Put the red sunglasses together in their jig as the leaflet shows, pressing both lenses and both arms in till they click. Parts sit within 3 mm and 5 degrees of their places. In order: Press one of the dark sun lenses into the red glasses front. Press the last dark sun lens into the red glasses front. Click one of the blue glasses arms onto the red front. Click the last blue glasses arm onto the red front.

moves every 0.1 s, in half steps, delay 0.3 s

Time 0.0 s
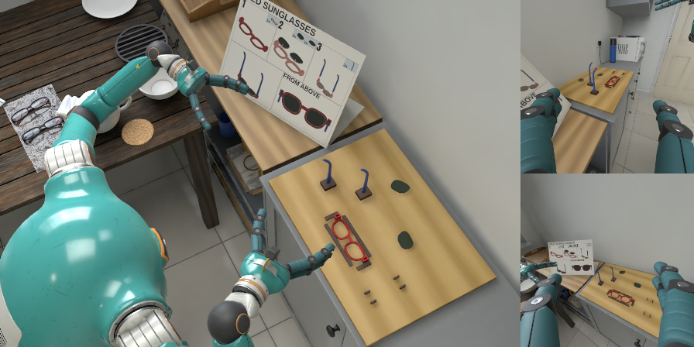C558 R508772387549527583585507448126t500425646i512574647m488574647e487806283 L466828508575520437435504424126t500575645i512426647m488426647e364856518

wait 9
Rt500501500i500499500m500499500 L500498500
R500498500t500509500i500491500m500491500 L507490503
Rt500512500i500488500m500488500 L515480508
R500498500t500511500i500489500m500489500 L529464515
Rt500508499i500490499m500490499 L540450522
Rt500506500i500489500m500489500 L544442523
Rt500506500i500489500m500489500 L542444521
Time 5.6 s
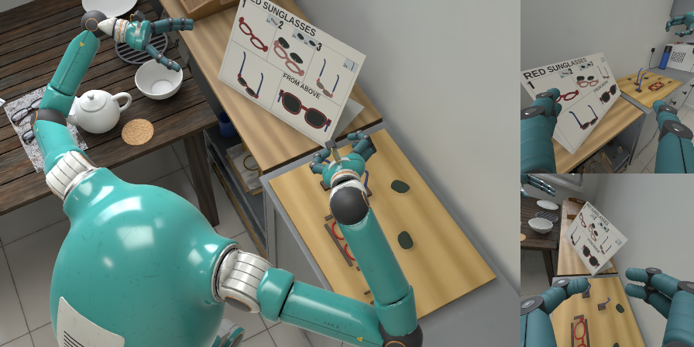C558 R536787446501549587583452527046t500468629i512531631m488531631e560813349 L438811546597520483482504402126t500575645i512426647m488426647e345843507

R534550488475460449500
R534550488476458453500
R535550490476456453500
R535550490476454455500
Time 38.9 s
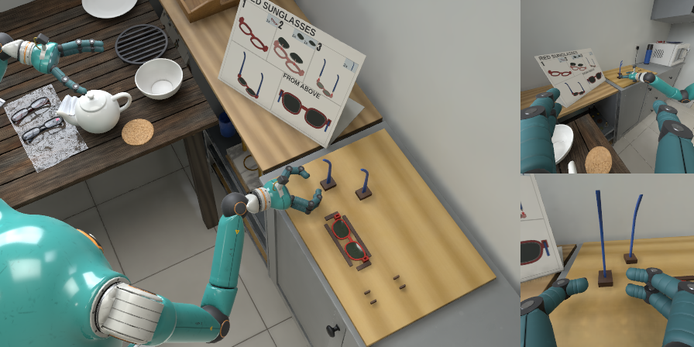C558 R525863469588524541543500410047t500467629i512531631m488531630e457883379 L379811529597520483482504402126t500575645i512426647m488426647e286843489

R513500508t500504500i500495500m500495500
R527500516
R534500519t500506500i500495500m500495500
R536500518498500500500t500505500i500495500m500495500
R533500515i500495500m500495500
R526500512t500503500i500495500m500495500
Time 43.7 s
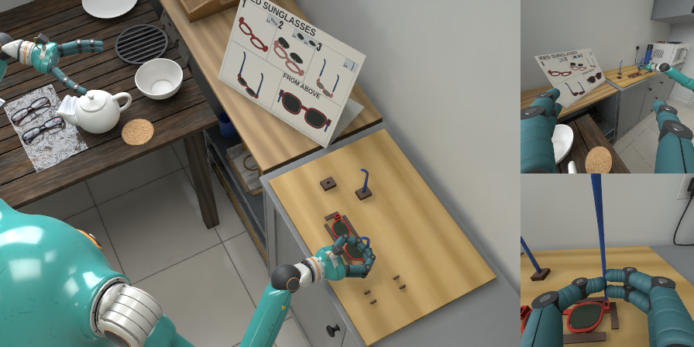C558 R556858418588524542543499410000t500489629i512505630m488505630e467875336 L379811529597520483482504402126t500575645i512426647m488426647e286843489

R500512500
R500512500
R500512500
R500514500
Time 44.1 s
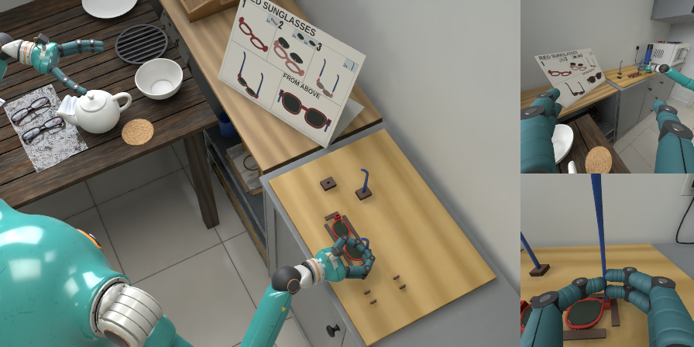C558 R556861418587524542543499410000t500489629i512505630m488505630e467875335 L379811529597520483482504402126t500575645i512426647m488426647e286843489

R498514500
R498518500
R500522500
R500522500
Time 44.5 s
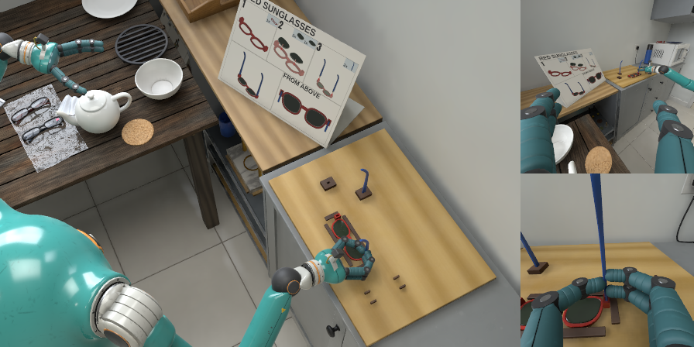C558 R556862418588523542544499410000t500489629i512505630m488505630e466876335 L378811529597520483482504402126t500575645i512426647m488426647e286843489

hold
R500508500
R500498500
R500496500
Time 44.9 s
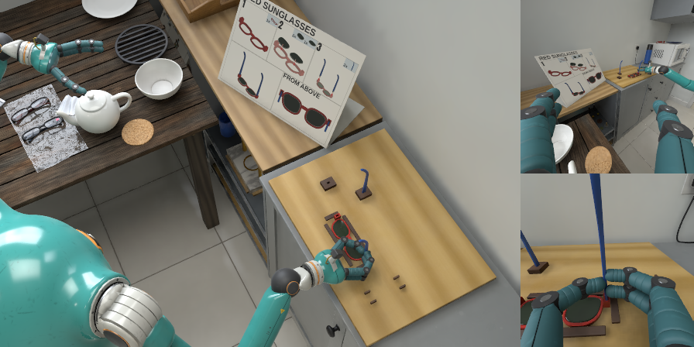C558 R556863418588523542544499410000t500489629i512505630m488505630e465876335 L378811529597520483482504402126t500575645i512426647m488426647e286843489

R500496500
hold
hold
hold
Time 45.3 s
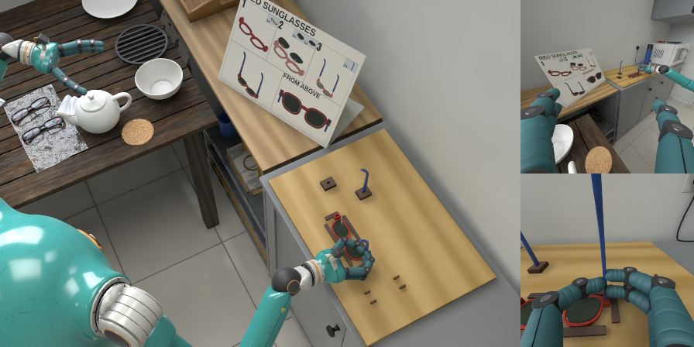C558 R556862418587525542543499410000t500489629i512505630m488505630e466876335 L379811529597520483482504402126t500575645i512426647m488426647e286843490

hold
R498500498t500510494i500492495m500492495
Rt500499500i500499500m500499500
R495500497t500498500i500501500m500501500
R489500496t500497500i500503500m500503500
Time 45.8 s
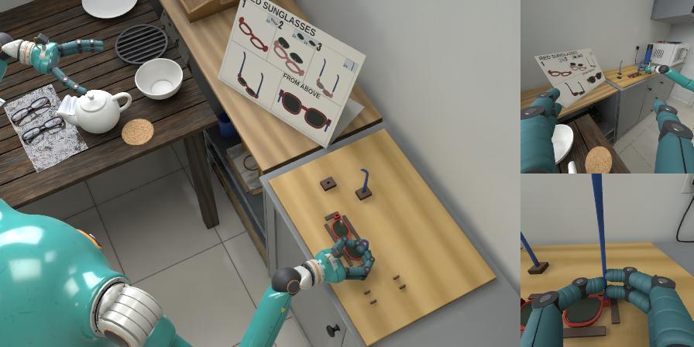C558 R556862418587524542543499410000t500489629i512505630m488505630e466876335 L379811529597520483482504402126t500575645i512426647m488426647e286843490

R481500493t500497499i500504499m500505500
R473500496t500493499i500510499m500510500
R470500515t500486500i500517500m500517501e491506506
R472502541t500483500i500521500m500520500
